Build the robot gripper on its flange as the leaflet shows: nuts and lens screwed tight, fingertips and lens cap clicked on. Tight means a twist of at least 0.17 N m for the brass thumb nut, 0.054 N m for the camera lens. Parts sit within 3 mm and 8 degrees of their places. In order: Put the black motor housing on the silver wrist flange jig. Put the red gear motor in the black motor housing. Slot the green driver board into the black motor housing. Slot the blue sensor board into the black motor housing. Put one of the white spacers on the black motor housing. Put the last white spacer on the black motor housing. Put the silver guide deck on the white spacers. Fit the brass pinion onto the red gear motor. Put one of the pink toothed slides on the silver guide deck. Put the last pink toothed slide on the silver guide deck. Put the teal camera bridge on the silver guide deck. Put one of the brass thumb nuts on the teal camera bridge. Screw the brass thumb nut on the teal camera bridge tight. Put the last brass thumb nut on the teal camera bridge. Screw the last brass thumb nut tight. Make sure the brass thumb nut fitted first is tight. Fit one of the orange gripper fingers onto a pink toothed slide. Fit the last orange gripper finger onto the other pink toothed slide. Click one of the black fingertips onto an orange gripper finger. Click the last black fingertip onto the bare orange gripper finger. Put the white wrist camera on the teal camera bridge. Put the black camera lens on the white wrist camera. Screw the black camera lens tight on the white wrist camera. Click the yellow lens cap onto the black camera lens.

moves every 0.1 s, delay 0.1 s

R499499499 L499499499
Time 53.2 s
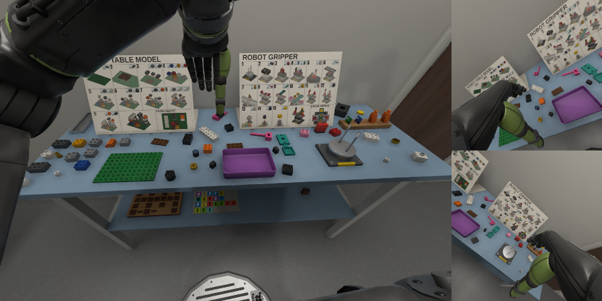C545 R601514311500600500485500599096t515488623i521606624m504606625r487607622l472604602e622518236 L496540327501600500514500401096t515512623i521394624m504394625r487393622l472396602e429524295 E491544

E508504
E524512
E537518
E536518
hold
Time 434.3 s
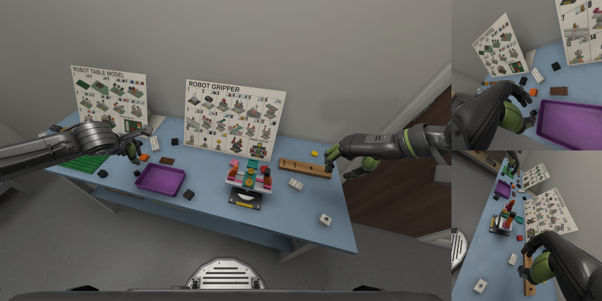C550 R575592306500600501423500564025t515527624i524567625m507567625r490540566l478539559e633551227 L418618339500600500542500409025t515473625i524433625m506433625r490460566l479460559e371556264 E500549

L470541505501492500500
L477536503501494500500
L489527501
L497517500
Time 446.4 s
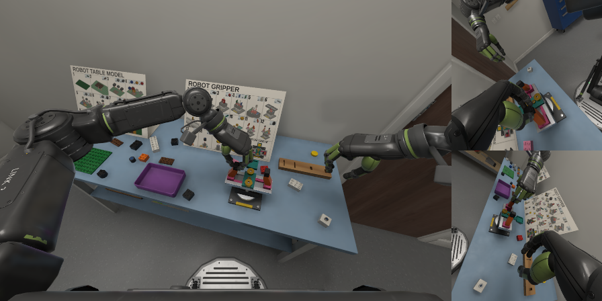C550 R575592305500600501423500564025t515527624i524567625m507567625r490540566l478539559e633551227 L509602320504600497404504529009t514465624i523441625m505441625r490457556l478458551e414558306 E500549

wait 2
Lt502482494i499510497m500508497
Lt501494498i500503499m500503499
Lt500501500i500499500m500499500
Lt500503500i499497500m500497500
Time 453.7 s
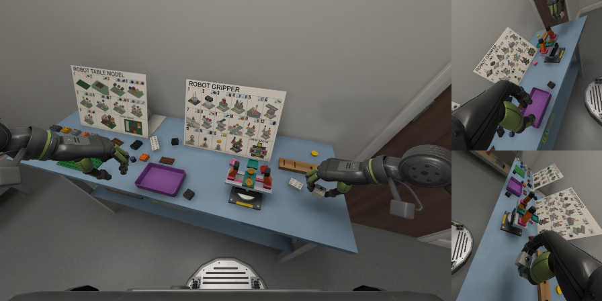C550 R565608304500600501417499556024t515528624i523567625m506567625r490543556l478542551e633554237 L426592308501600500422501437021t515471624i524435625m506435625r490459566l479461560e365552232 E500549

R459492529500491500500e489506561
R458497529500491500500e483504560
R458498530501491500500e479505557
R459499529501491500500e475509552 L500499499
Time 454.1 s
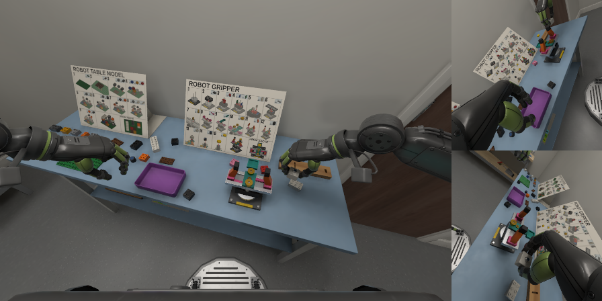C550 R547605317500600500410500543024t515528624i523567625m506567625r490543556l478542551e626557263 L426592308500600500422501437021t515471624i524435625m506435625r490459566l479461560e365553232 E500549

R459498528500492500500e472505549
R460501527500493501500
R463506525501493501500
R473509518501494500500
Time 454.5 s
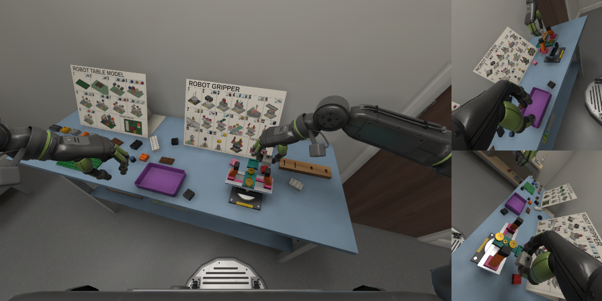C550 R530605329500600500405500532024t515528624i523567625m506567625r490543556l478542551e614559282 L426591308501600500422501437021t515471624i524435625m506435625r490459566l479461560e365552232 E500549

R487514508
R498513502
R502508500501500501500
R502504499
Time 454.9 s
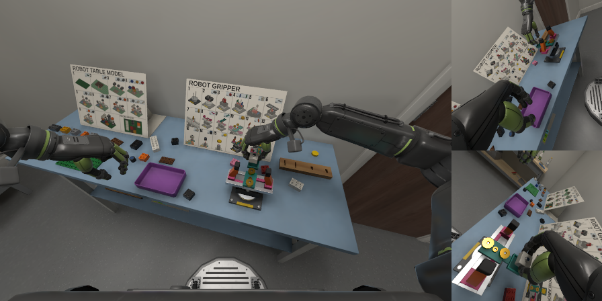C550 R524611333500600501404500528024t515528624i523567625m506567625r490543556l478542551e611562286 L426591308501600500422501437021t515471624i524435625m506435625r490459566l479461560e365552231 E500549

Rt500524492i499487497
hold
hold
hold
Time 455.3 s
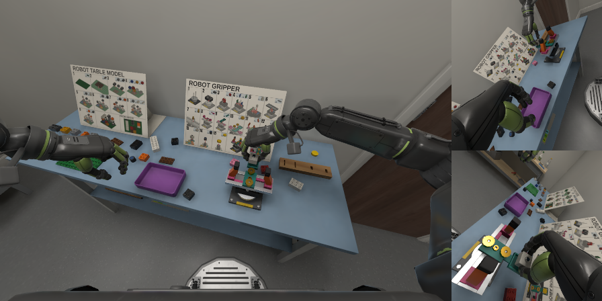C550 R524612333500600501404500528024t513528624i524567625m506567625r490543556l478542551e611562286 L426591308501600500422501437021t515471624i524435625m506435625r490459566l479461560e365552231 E500549

hold
hold
Rt503524492
R501498498
hold
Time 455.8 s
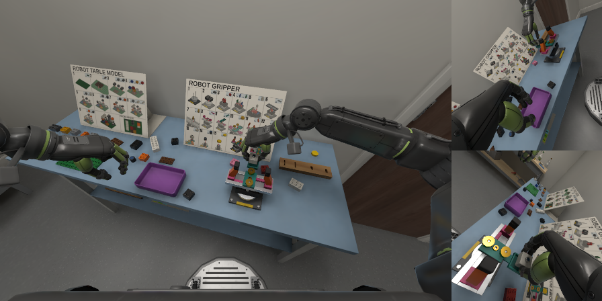C550 R524612333500600501404499528024t513528624i524567625m506567625r490543556l478542551e611562286 L426591308501600500422501437021t515471624i524435625m506435625r490459566l479461560e365552231 E500549

hold
R501499499
hold
Rt504524492
R501502498500502500500
R502503497500504500500
R502503497500504500500
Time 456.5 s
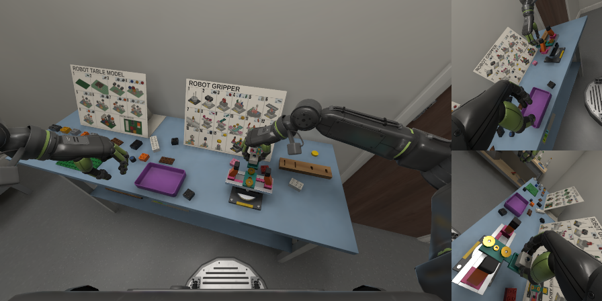C550 R524612333500600501405500530024t514528624i524567626m506567625r490543556l478542551e611562285 L426591308501600500422501437021t515471624i524435625m506435625r490459566l479461560e365552231 E500549

R501501497
R501500498
hold
hold
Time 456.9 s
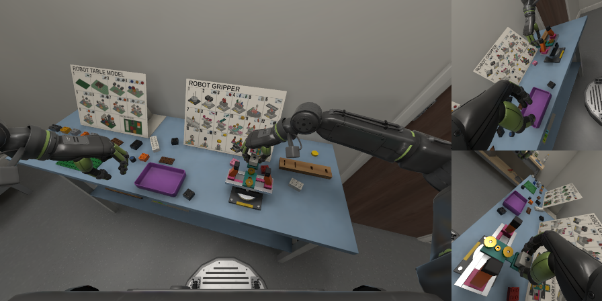C550 R525613332500600501406500533024t514528624i524567626m506567625r490543556l478542551e612562285 L426591308501600500422501437021t515471624i524435625m506435625r490459566l479461560e365552232 E500549

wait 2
R501501499500499500500
R501503500500498500500
R500504500
R500504499
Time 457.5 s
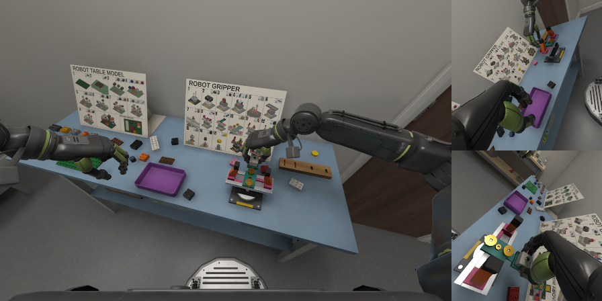C550 R524614332500600501405500531024t514528624i524567626m506567625r490543556l478542551e611563285 L426591308501600500422501437021t515471624i524435625m506435625r490459566l479461560e365552232 E500549

R501503499
R501502499
Rt504524492
hold
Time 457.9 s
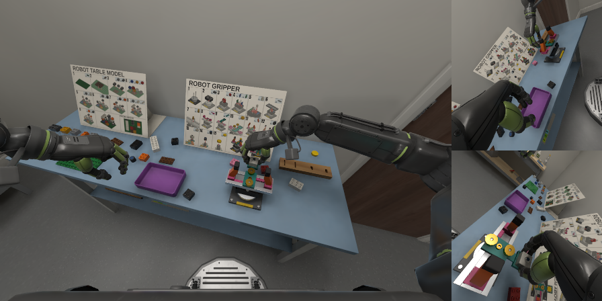C550 R525615332500600501405500531024t514528624i524567626m506567625r490543556l478542551e611564285 L426591308501600500422501437021t515471624i524435625m506435625r490459566l479461560e365552232 E500549

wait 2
Rt502519494i499490497m500491497
Rt501506498i500497499m500497499
Rt500499500i500501500m500501500
Rt500497500i500503500m500503500
Rt500496500i500505500m500505500
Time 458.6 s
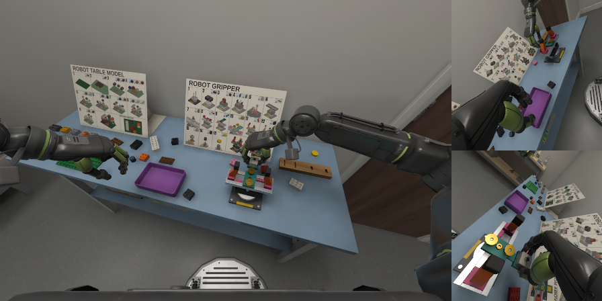C550 R525615332500600501405500531027t514525624i524568626m506568625r490543556l478542551e611564285 L426591308501600500422501437021t515471624i524435625m506435625r490459566l479461560e365552232 E500549

Rt500495500i500506500m500507500r500498504l500498504
Ri500504500m500507500l500499503
Ri500501500m500502500r500498507l501498506
Rt501500500m500499500r500500504l501500503
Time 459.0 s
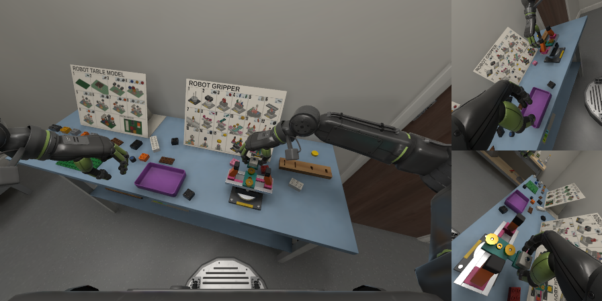C550 R525616332500600501405500531039t514521624i524574626m506575625r490541559l478540554e611564285 L426591308501600500422501437021t515471624i524435625m506435625r490459566l479461560e365552232 E500549

Rr500500504l500500503
Rr500500502l500500502
Rr500500502
Rr500500502
R501497499l501500501 L500500500t500506500i500494500m500494500
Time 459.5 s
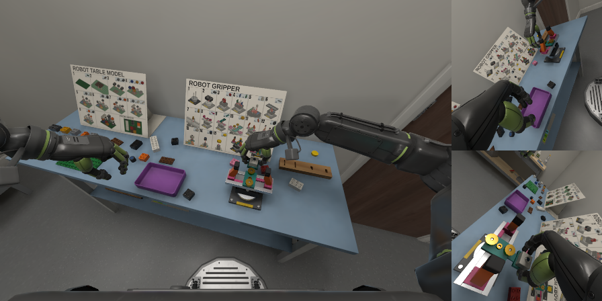C550 R525616332500600501405500531037t515521624i524573626m506573625r490541564l478540558e611564285 L426591308501600500422501437021t515471624i524435625m506435625r490459566l479461560e365552232 E500549

R501486499r500499501 L496505507500497500500
R502474498 L491512516500494500500
R511469494500502500500l500499501 L485519526500491500500
R522469488500505500500 L481524532501489501500
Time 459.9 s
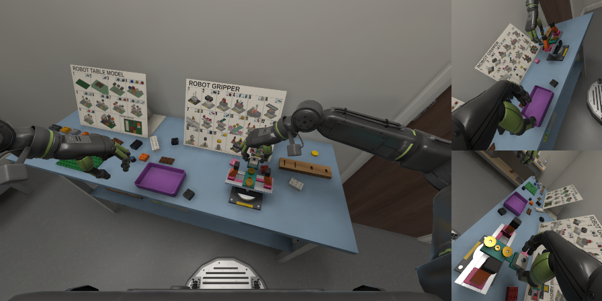C550 R525608332500600501405500531037t515521624i524573626m506573625r490540566l479540559e613560284 L423595313501600500426501433032t515476624i524430625m506429625r490459566l479461560e365553235 E500549

R536476481500508500500e527486468 L480526535501487501500
R546484476500509501500e533488455 L480526536501487500500
R550488474500510501500 L480526536501487501500
R549489474500510500500 L479527536501487501500e503504525
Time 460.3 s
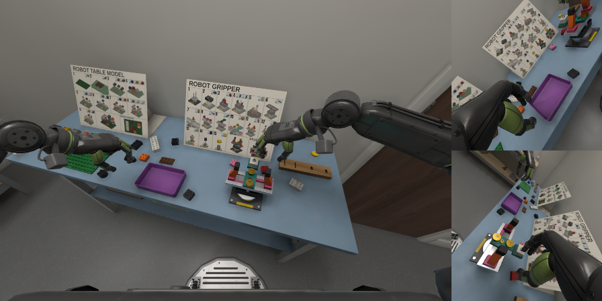C550 R542600323499600501410499543037t515521624i524573626m506573625r490540566l479539560e626555265 L414607329501600500440501420032t515477624i524430625m506429625r490459566l479461560e366554244 E500549

R549488475500511500500 L478526536501486501500e504502526
R549488475499511500500 L478527537501486501500
R548488475499510500500 L478527537501487500500
R544489476499509500500 L478527536501487500500
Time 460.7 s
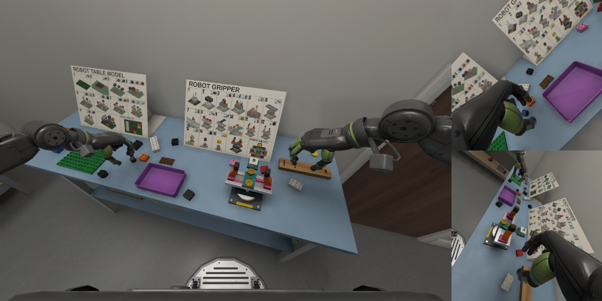C550 R562595313500600502418499557037t515521624i524573626m506573625r490540566l479539560e633553240 L404620346500600500457500410032t515477624i524430625m506429625r490459566l479461560e369557256 E500549

R535491481499507499500 L480528533501488501500
R523494487500505499500 L484529528501490501500
R511497494 L490525517501493501500
R504498498 L496519506
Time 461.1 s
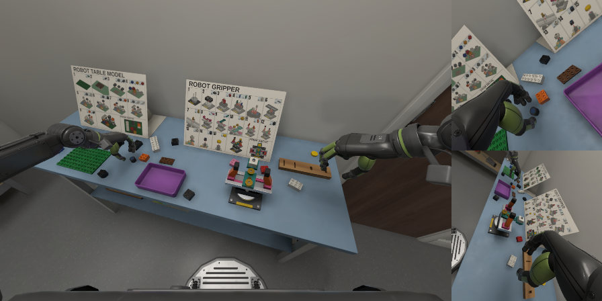C550 R576592306500600502424499565037t515521624i524573626m506573625r490540566l479539560e633552226 L397633359500600500472500404032t515477624i524430625m506429625r490459566l479461560e373562266 E500549

R500499499 L499511501
L500505499500500500500
L500501499
hold
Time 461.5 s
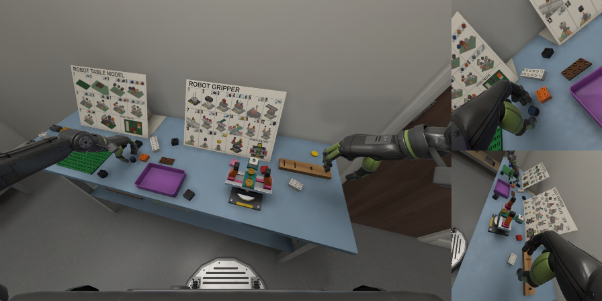C550 R576592306500600501424499565037t515521624i524573626m506573625r490540566l479539560e633552226 L396638360500600500474500404032t515477624i524430625m506429625r490459566l479461560e374564267 E500549

hold
L500499499
hold
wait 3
L500498498
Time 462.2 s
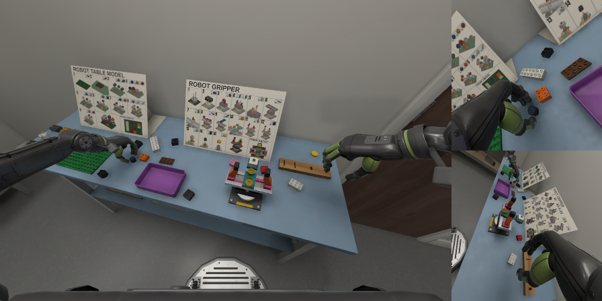C550 R576592306501600501424500565037t515521624i524573626m506573625r490540566l479539560e633552227 L396638360499600500474500404032t515477624i524430625m506429625r490459566l479461560e374564267 E500549

hold
hold
hold
L500507500
L501514500
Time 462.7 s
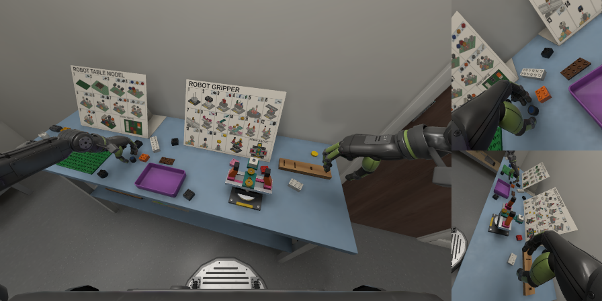C550 R576592306501600501424500565037t515521624i524573626m506573625r490540566l479539560e633552227 L396638360499600501474500404032t515477624i524430625m506429625r490459566l479461560e374564267 E500549

L501511499
hold
L500499499501500500500
hold
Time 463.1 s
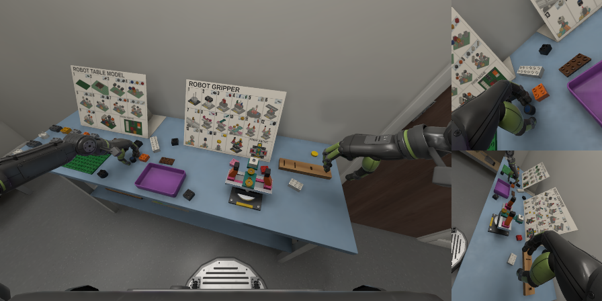C550 R576592306501600501424500565037t515521624i524573626m506573625r490540566l479539560e633552226 L396642360500600501474500404032t515477624i524430625m506429625r490459566l479461560e374565268 E500549

hold
Lt500494500i500505500m500506500
Lt500488500i500511500m500512500
Lt500488500i500511500m500512500
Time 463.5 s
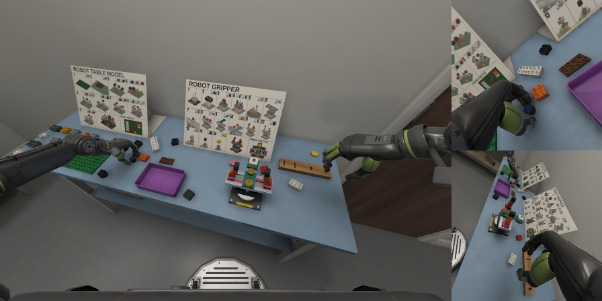C550 R576592306501600501424500565037t515521624i524573626m506573625r490540566l479539560e633552227 L396642360500600501474501404027t515474624i524432625m506432625r490459566l479461560e374565268 E500549

Lt500498499i500501499m500502499
Lt501488496i499503498m500505497r500500498l500500498
Lt503477491i498508496m499509494r500500497
Lt503473489i498512496m499512494l501500497
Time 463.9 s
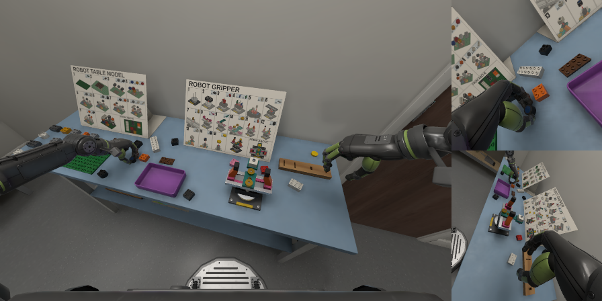C550 R576592306501600501424500565037t515521624i524573626m506573625r490540566l479539560e633552227 L396642360500600501474501404016t515468624i524437625m506437625r490459565l479461559e374565268 E500549

Lt503476490r500500497l501499497
Li498513496m500513495r500500497
Lt502477491l500500498
Lr499500497l500500498
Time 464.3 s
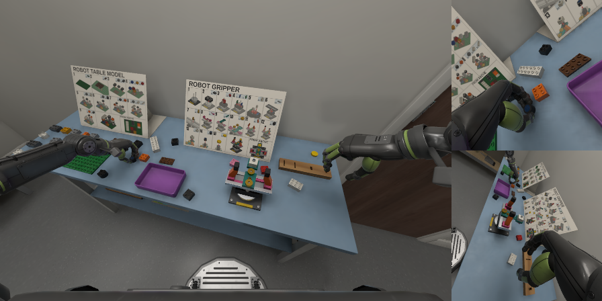C550 R576592306501600501424500565037t515521624i524573626m506573625r490540566l479539560e633552227 L396642360500600501474501404014t516466623i524437625m506437625r491459561l479460555e374565268 E500549

L500496499
L501487499m499513494r500499497l500499498
L503476499500501500500e497490497
L512467496500505500500e496486496
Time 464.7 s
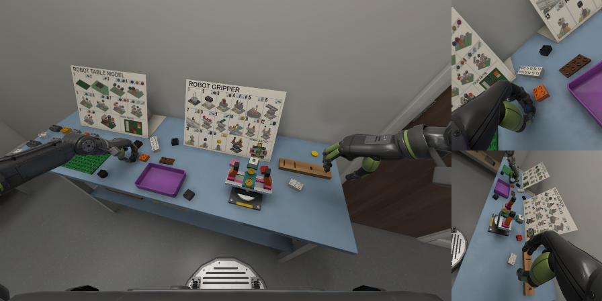C550 R576592306501600501424500565037t515521624i524573626m506573625r490540566l479539560e633552227 L397638360500600501473501404014t515467623i524437625m506437625r490459558l479460553e373563267 E500549

L521464493500510500500t501480492i498511496m500511495r500499498l500499498
L532469490500514500500t501484495i498509498m500509497
L540477489500517500500t501482494i498510497m500510496
L545487488500519500500t501480493i498511497r499499499l500499500
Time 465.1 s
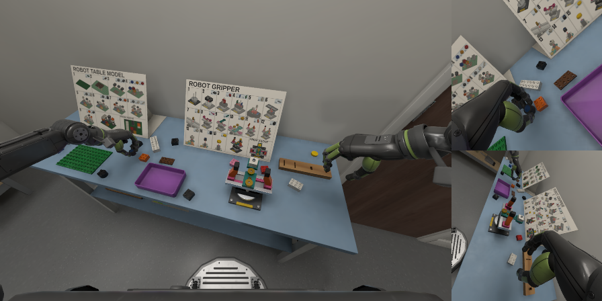C550 R576592306501600501424500565037t515521624i524573626m506573625r490540566l479539560e633552227 L405626357499600501461501408015t515467623i524437625m506437625r490458556l478459551e372559265 E500549

L546495487499521500500t502478492i499511496m500511495
L544499487499519499500
L540499488500516499500
L531499490500512500500e505499510
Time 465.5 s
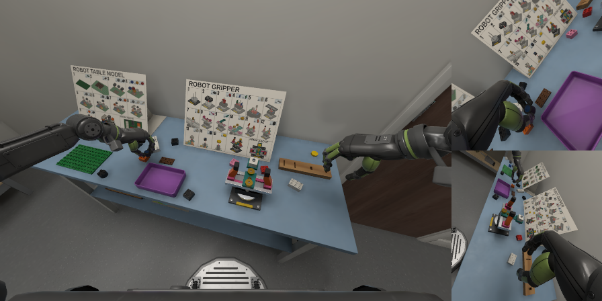C550 R576592306500600501424500565037t515521624i524573626m506573625r490540566l479539560e633552227 L426623351500600501434501425014t515467624i524438625m506438625r490457556l478458551e374560269 E500549

L522499493500509500500
L511499496
hold
L500499499500500499500
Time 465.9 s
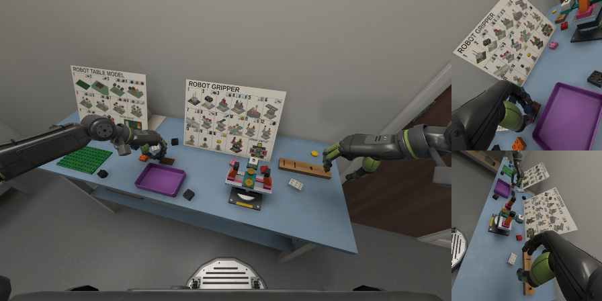C550 R576592306500600501424499565037t515521624i524573626m506573625r490540566l479539560e633552227 L434623349500600501426500432014t515467624i524438625m506438625r490457556l478458551e375560271 E500549

hold
hold
B500499499
B499493490
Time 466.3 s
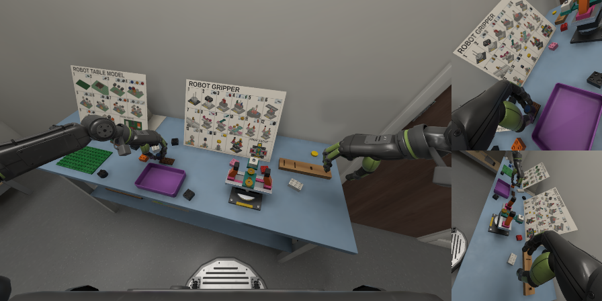C550 R576592306500600501424500565037t515521624i524573626m506573625r490540566l479539560e633552227 L435623349500600501426501432014t515467624i524438625m506438625r490457556l478458551e375560271 E500549

B497483473
R504500498500500501500 B495472456
R507500498 B493464445
B493461441
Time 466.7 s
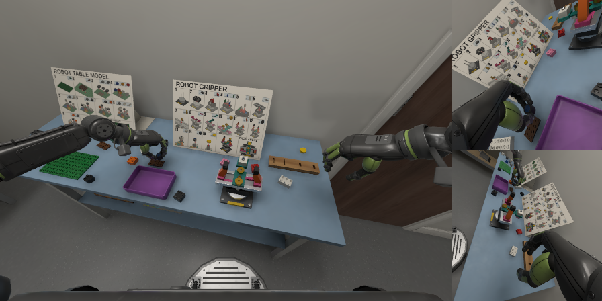C550 R577592305501600501424500565037t515521624i524573626m506573625r490540566l479539560e637552222 L436623349501600501426501432014t515467624i524438625m506438625r490457556l478458551e381560273 E500549

L501498499 B493463444
B494470455
B496482471
hold
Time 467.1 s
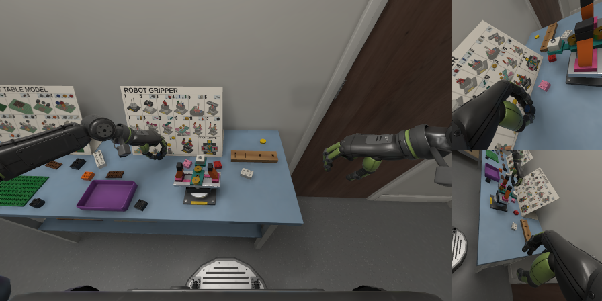C550 R575592306499600501424499565037t515521624i524573626m506573625r490540566l479539560e631552226 L433623349500600501426500432014t515467624i524438625m506438625r490457556l478458551e374560272 E500549

hold
hold
hold
hold
